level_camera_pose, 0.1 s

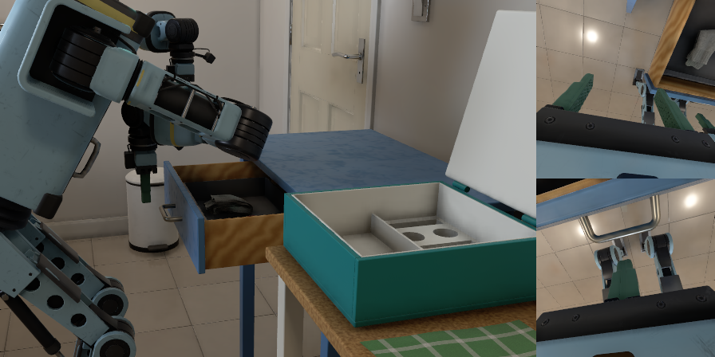R -286 468 1441, 0 100 1, 28 0 -96, 0. L -239 306 1797, -1 100 -1, 29 -1 -96, 92. Base. Camera 559, 0 28 96, 100 -1 0
R429617610500600501528500404000 L440576699499600499529499404092 B500500500

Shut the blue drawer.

R430626610501600501528501404000 L440576699499600500529500404092
